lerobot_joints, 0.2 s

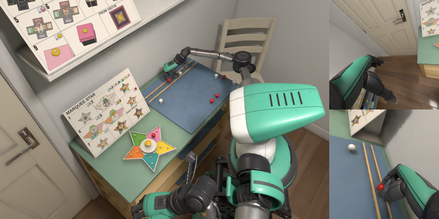R joints 106 87 -103 77 115 -51 -39, 523 -548 53, 0 0 -100, 94 33 0, 9, tips 15 28 125, 16 60 126, 6 44 68, -10 40 60, -21 39 54. L joints 138 78 -67 107 92 -115 37, 382 371 427, 0 0 -100, -99 -16 0, 96, tips 15 12 123, 21 -106 124, 4 -106 125, -13 -107 122, -28 -104 102. Torso joints 182. Base. Camera 317 569 1158, 13 -61 -78, -98 -20 0
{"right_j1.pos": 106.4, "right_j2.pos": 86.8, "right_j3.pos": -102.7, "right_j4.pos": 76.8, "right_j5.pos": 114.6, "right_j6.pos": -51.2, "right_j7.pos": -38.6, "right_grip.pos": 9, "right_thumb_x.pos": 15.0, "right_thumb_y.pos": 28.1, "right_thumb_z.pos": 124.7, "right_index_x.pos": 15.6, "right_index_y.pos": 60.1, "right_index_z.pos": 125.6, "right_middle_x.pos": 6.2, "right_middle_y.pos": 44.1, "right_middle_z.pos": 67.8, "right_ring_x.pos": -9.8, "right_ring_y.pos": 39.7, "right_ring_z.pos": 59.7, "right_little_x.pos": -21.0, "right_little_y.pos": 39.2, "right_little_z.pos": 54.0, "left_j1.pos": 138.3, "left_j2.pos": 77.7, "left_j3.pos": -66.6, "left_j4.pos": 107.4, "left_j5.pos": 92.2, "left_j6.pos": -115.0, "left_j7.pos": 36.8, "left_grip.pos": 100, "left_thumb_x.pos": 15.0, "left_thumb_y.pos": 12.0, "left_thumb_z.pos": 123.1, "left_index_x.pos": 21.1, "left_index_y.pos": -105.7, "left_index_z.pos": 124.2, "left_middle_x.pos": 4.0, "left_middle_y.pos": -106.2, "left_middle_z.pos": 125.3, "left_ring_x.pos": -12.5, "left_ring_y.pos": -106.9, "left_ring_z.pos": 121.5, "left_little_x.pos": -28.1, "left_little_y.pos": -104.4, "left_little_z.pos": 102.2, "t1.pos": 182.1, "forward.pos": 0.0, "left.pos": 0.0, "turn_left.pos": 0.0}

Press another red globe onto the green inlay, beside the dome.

{"right_j1.pos": 108.9, "right_j2.pos": 88.2, "right_j3.pos": -99.4, "right_j4.pos": 84.0, "right_j5.pos": 107.8, "right_j6.pos": -54.5, "right_j7.pos": -29.2, "right_grip.pos": 0, "right_thumb_x.pos": 15.9, "right_thumb_y.pos": 41.5, "right_thumb_z.pos": 121.4, "right_index_x.pos": 17.5, "right_index_y.pos": 48.2, "right_index_z.pos": 121.7, "right_middle_x.pos": 6.2, "right_middle_y.pos": 44.1, "right_middle_z.pos": 65.2, "right_ring_x.pos": -9.8, "right_ring_y.pos": 40.3, "right_ring_z.pos": 58.0, "right_little_x.pos": -20.8, "right_little_y.pos": 39.7, "right_little_z.pos": 53.0, "left_j1.pos": 138.3, "left_j2.pos": 77.7, "left_j3.pos": -66.7, "left_j4.pos": 107.4, "left_j5.pos": 92.2, "left_j6.pos": -115.0, "left_j7.pos": 36.7, "left_grip.pos": 100, "left_thumb_x.pos": 15.0, "left_thumb_y.pos": 12.0, "left_thumb_z.pos": 123.1, "left_index_x.pos": 21.1, "left_index_y.pos": -105.7, "left_index_z.pos": 124.2, "left_middle_x.pos": 4.0, "left_middle_y.pos": -106.2, "left_middle_z.pos": 125.3, "left_ring_x.pos": -12.5, "left_ring_y.pos": -106.9, "left_ring_z.pos": 121.5, "left_little_x.pos": -28.1, "left_little_y.pos": -104.4, "left_little_z.pos": 102.2, "t1.pos": 182.2, "forward.pos": -0.1, "left.pos": 0.0, "turn_left.pos": 0.0}
